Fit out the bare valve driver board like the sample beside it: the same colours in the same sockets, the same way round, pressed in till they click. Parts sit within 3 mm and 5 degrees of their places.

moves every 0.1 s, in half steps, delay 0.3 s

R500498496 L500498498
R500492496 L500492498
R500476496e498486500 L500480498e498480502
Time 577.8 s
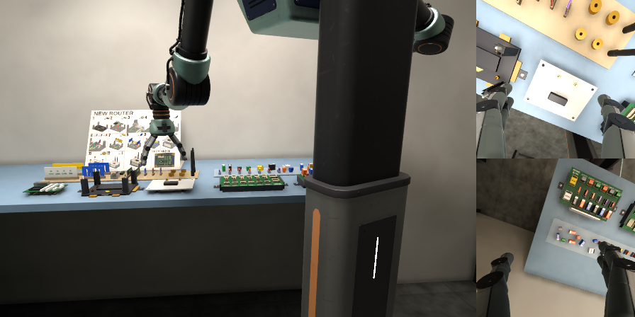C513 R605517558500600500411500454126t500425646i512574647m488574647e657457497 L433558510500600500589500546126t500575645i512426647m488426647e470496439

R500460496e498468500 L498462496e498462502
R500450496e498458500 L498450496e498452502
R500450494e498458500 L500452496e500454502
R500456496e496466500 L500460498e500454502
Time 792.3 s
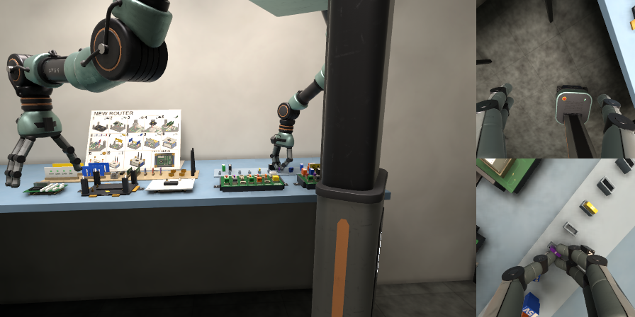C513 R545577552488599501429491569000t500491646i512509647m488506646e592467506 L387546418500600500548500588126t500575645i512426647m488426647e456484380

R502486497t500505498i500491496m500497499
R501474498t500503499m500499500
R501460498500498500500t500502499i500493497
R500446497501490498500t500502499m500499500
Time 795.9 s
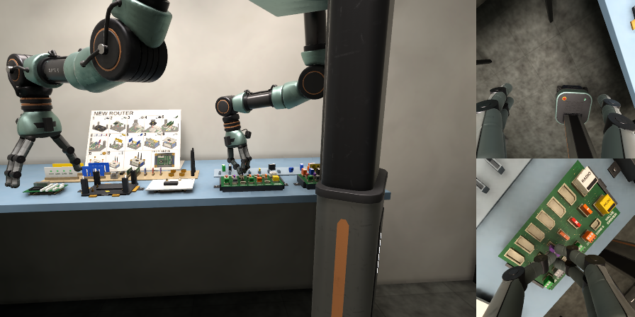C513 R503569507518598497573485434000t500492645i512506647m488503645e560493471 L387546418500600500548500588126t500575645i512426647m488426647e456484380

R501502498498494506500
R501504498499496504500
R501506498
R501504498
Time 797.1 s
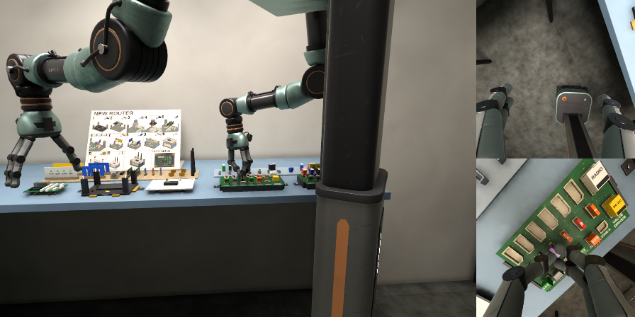C513 R503571507512599496578488438000t500493645i512506647m488503645e563492471 L387546418500600500548500588126t500575645i512426647m488426647e456484380

Rt500507497i500491496m500497499
Rt500505498i500493497
Rt500502499i500498499m500499500
Rt500499500i500501500m500501500
Rt500497500i500502500m500503500
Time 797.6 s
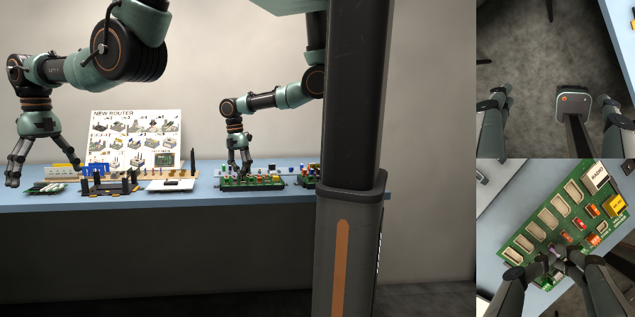C513 R503571507512599496578488438000t500493645i512506647m488502645e563492471 L387546418500600500548500588126t500575645i512426647m488426647e456484380

Rt500496500i500503500m500504500
Rt500496500i500504500m500505500
R501498498t500496500
Rt500498501i500503500m500504501
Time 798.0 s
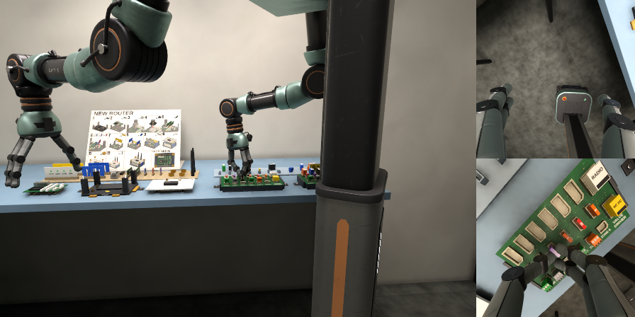C513 R503571507512599496578488438000t500491645i512509647m488504645e563492471 L387546418500600500548500588126t500575645i512426647m488426647e456484380

R501496498500502500500t500499500m500504501
R501494498504508501500
R500492500508512503500m500503501
R501492498508516503500
R501492498508516503500
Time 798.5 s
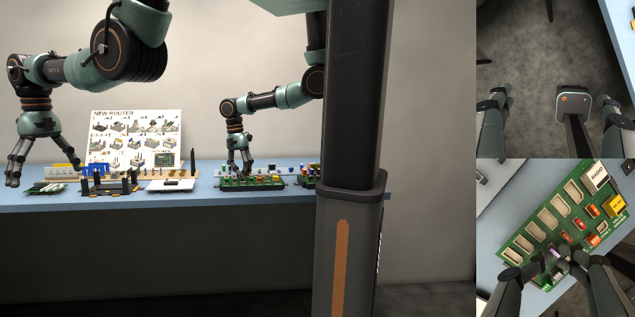C513 R503571507512599496577488438007t500487645i512512647m488510646e563492471 L387546418500600500548500588126t500575645i512426647m488426647e456484380

R501496498506510502500
R501498498
hold
Rt500503500i500495499m500496500
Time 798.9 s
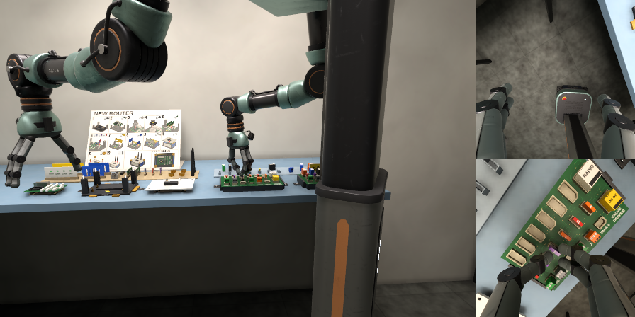C513 R503570507510599500570493429008t500487645i512512647m488512646e565492469 L387546418500600500548500588126t500575645i512426647m488426647e456484380

Rt500504500i500494499m500495500
Ri500494500
Rt500504500i500495500m500495500
Rt500504500i500496500
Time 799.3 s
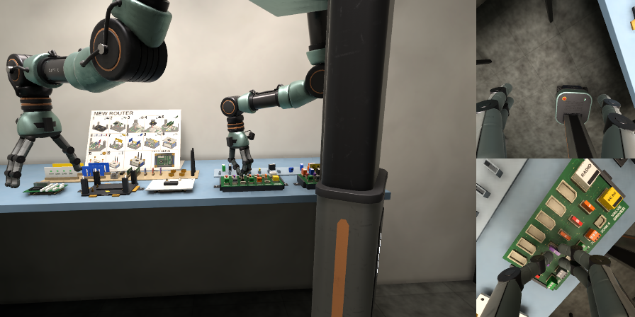C513 R503570507510599501570493429003t500489645i512509646m488509647e565492469 L387546418500600500548500588126t500575645i512426647m488426647e456484380

R500496500t500501499i500499499m500499499
R500494500t500504498i500496498m500497498
Rt500507496i500493496m500495497
Rt500505498i500495498m500497499
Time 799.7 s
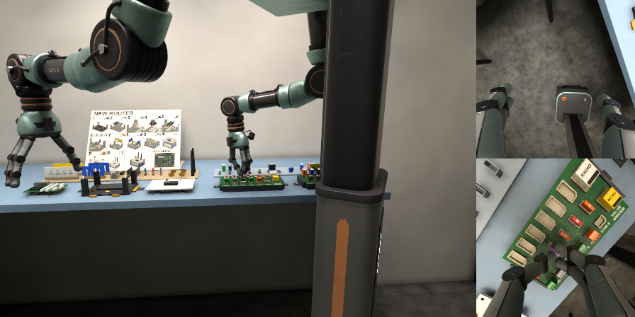C513 R503570507510599501570493429000t500492645i512507647m488505647e565492469 L387546418500600500548500588126t500575645i512426647m488426647e456484380

R504502498t500504498m500497499
R504506498t500504498i500497499m500496499
R503508500t500505498i500496499
R501510498t500506498m500495498
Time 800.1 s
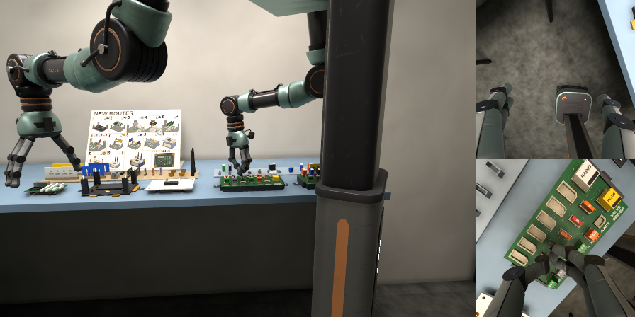C513 R503569507510599501570493429000t500495644i512503645m488504645e565492469 L387546418500600500548500588126t500575645i512426647m488426647e456484380

R501512498t500506497i500495498
R504512498
hold
Rm500495498
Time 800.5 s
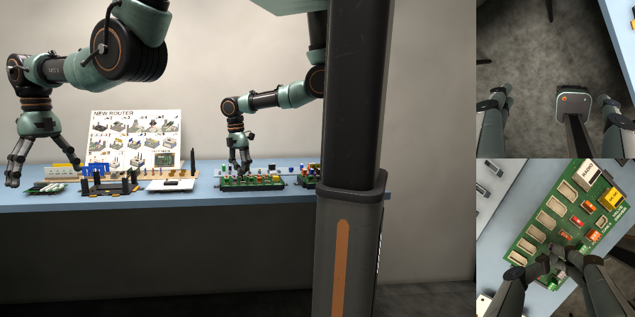C513 R503570507510600501570494429000t500496643i512503645m488503645e564492469 L387546418500600500548500588126t500575645i512426647m488426647e456483380

hold
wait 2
R508508496
R511508496
hold
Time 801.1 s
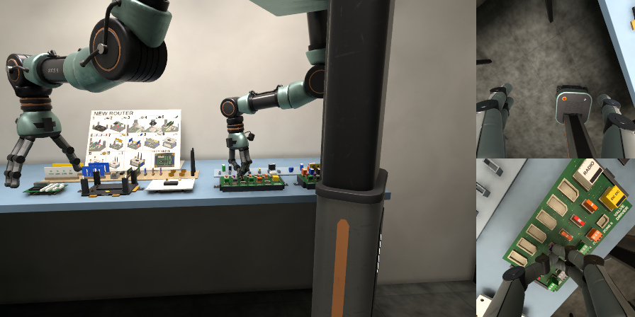C513 R503571507510600501570494429000t500496643i512503645m488503645e564492469 L387546418500600500548500588126t500575645i512426647m488426647e456483380

hold
hold
hold
hold
